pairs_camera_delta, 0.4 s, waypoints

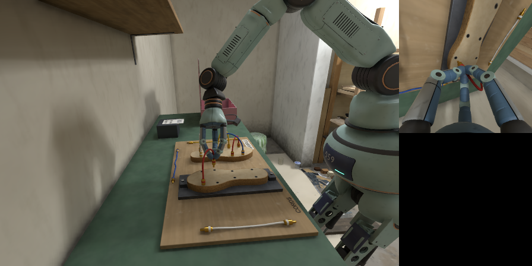R 47 68 626, 0 98 -18, -18 -18 -97, 0, tips 0 -8 146, 5 1 148, -9 2 148. Base. Camera 393, -5 -93 -36

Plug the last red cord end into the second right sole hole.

position x=+1 y=+7 z=+4 rotation rx=-0.1 ry=+0.5 rz=-1.4 grip=+16 thumb thumb_x=+0 thumb_y=+15 thumb_z=-9 index index_x=-24 index_y=-13 index_z=-18 middle middle_x=+25 middle_y=-12 middle_z=-18 | base forward=+0 left=+0 turn_left=+0.0
